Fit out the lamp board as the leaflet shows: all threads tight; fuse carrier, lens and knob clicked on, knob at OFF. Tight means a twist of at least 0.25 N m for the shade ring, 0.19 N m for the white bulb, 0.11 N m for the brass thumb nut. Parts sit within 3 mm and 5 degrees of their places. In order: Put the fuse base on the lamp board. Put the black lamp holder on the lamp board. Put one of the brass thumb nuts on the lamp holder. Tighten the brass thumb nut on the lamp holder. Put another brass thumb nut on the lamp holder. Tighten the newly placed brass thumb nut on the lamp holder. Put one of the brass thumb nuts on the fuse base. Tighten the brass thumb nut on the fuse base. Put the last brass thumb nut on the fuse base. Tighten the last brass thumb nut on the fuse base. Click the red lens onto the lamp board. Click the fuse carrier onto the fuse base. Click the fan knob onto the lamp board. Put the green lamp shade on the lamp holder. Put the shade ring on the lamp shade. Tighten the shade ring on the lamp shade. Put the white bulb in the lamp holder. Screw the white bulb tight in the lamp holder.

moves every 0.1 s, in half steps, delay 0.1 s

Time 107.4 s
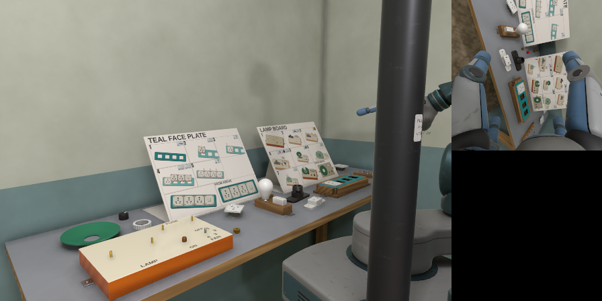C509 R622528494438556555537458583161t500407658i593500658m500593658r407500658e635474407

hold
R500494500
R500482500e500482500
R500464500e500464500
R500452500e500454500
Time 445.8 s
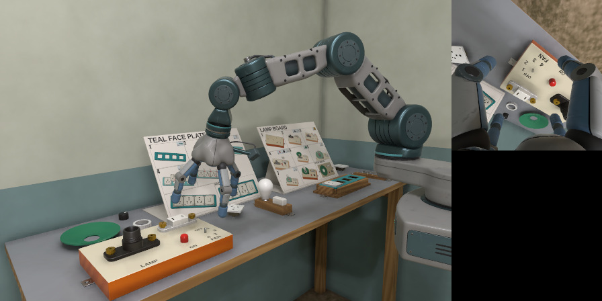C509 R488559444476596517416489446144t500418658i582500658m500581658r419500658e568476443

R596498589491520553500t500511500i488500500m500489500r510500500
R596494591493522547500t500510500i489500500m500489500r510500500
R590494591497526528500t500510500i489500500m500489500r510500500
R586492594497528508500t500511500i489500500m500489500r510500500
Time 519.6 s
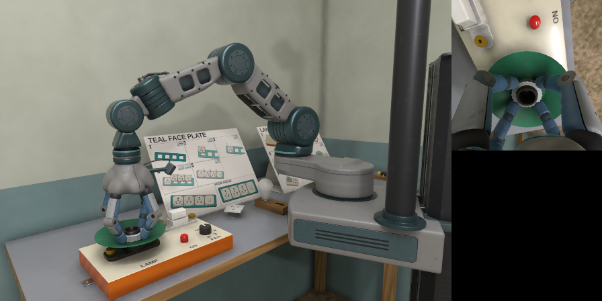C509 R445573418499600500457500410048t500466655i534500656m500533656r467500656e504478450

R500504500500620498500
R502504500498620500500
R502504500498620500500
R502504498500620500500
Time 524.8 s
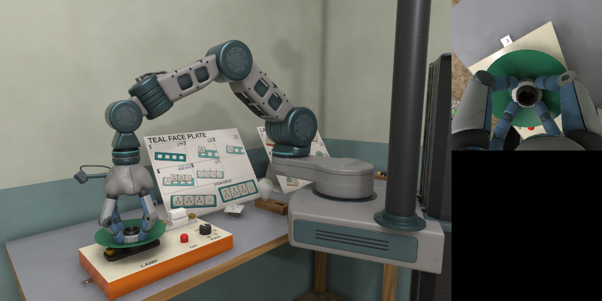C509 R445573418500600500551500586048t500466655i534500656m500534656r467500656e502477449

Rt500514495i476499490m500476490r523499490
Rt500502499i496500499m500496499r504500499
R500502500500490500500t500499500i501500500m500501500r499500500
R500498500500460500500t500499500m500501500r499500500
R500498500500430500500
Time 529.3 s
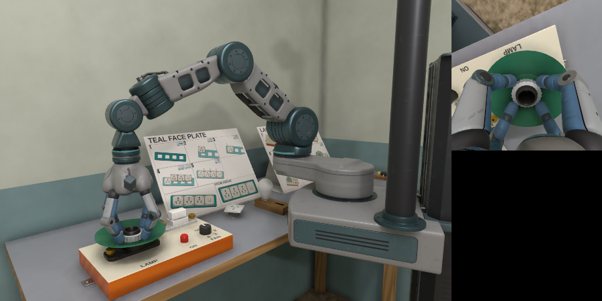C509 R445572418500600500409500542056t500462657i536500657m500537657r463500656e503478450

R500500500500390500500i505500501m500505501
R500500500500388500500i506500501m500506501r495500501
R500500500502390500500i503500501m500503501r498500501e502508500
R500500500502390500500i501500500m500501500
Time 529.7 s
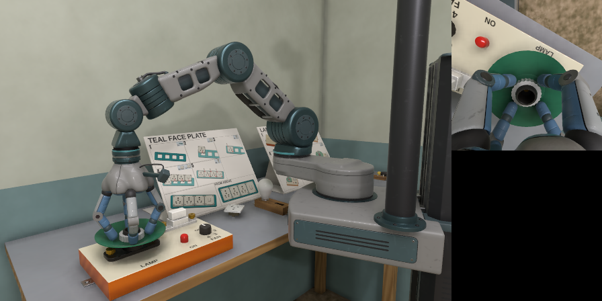C509 R445572418500600500412499452060t500461658i540500657m500540657r461500657e503478450

R502500500500390500500i499500500m500499500
R500500500500390500500
R500500500500390500500
R500500500502390500500
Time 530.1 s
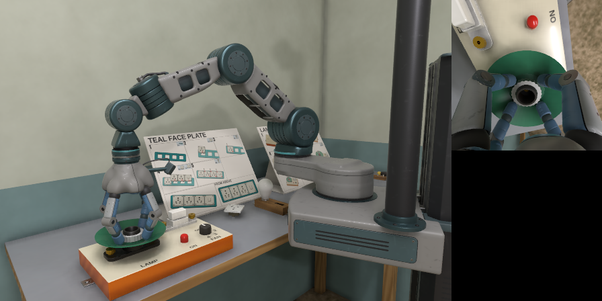C509 R445572418500600500475500403060t500461658i539500658m500539657r460500658e503479451

R500500500502390500500e502508500
R500500500500390500500
R500500502500390500500
R500500500500390502500
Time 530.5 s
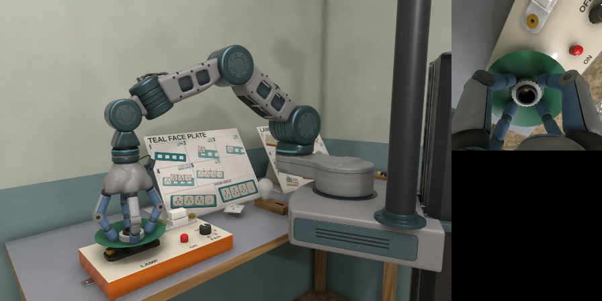C509 R445572418500600500554500416059t500461658i539500658m500539657r460500658e503480451

R500500498500390502500
R502500500500390500500
R500500500500390500500e504506504
R500500500500408500500
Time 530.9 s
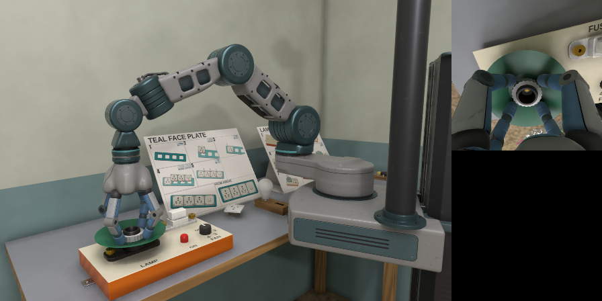C509 R445572418500600500598500482059t500461658i539500657m500539657r461500658e503479451

R500500502500450500500
R500500500
hold
hold
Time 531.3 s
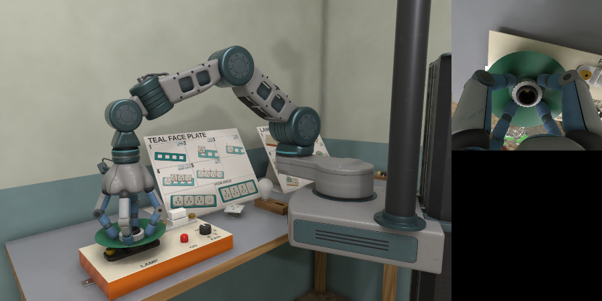C509 R445572418500600500599500514059t500461658i539500657m500539657r461500658e504480451

R500502500500500500500t500505500i495500500m500495500r506500500
R500504500
R500504500t500505500i495500500m500495500
R500502500500506500500t500506498i491500497m500491497r509500497
R500502500500534500500t500513495i480500492m500480492r520500491
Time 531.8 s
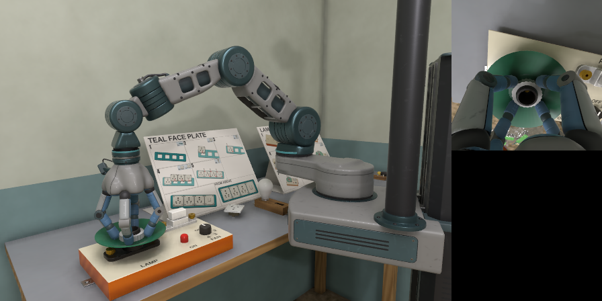C509 R445573418500600500599500514052t500465658i536500658m500536658r465500658e504480451

R500502500500566500500t500516493i475500489m500475489r525500488
R500500500500594500500t500513495i478500491m500478491r522500491
R500500500500610500500r521500491
R500500500500616500500t500514494i476500490m500477490r523500490e502504502
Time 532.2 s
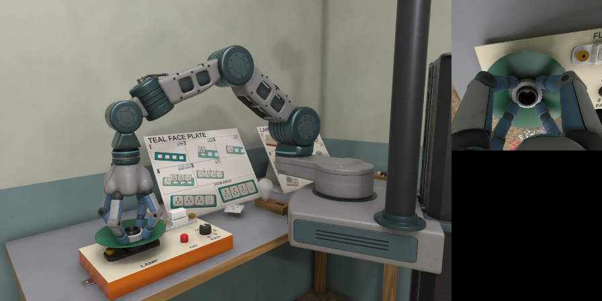C509 R445573418500600500596500471049t500467657i534500657m500534657r467500657e503480451

R500500500500618500500m500476490
R500500502500618500500
R500500500500618500500t500516494i474500489m500475489r525500489
R502500500500620500500i472500488m500473488r527500488
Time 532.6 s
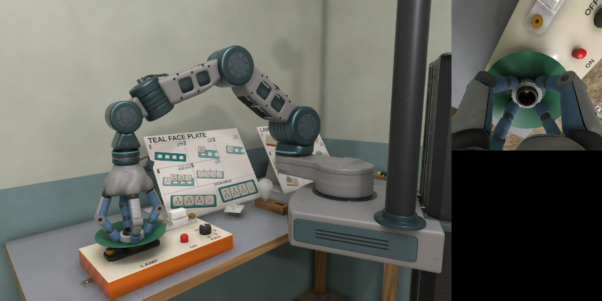C509 R445573418500600500540500408049t500467656i534500657m500534657r467500657e503480451

R502500500500620500500t500517493i472500487m500472487r527500487
R502500500500618500500e500504500
R502500500500618500500
R502500500500618500500
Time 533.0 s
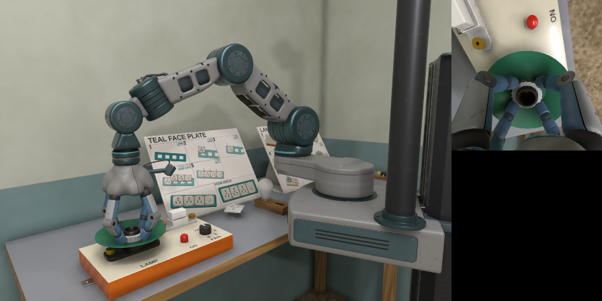C509 R445573418500600500464500407048t500467656i534500657m500534657r467500657e503479451

R500500500500618500500
R500500500500618500500
R500500500500620500500
R500500500500620500500e500502500
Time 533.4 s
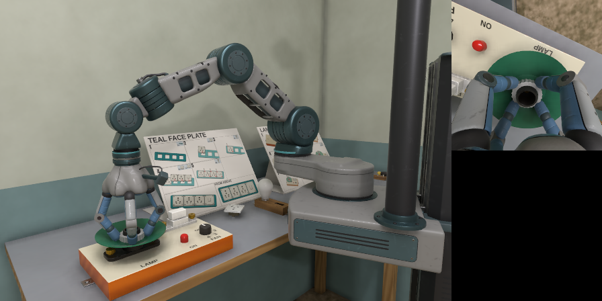C509 R445573418500600500402500478048t500467656i534500657m500534657r467500657e503478450

R500500500500618500500
R500500500500618500500
R500500498500614500500
R500500498500580500500
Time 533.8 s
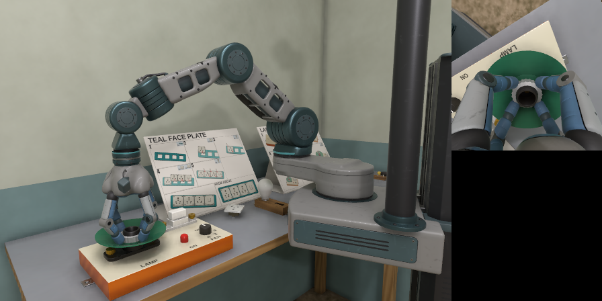C509 R445573418500600500421500561048t500467656i534500657m500534657r467500657e503478450

R500500500500544500500
R500500500500526500500
R500500500500522500500
R500500500500516500500i471500487m500471487r528500487
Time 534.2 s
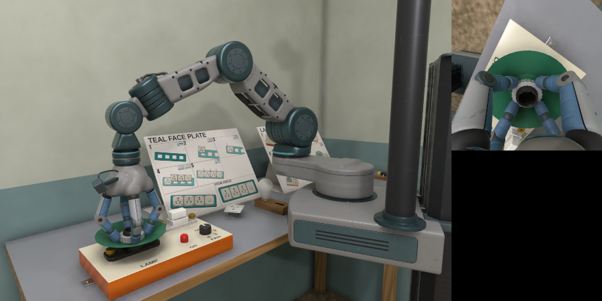C509 R445573418500600501453499588048t500467656i534500657m500534657r467500657e503478450

R500500500500512500500e504504504
R500500500500496500500
hold
hold
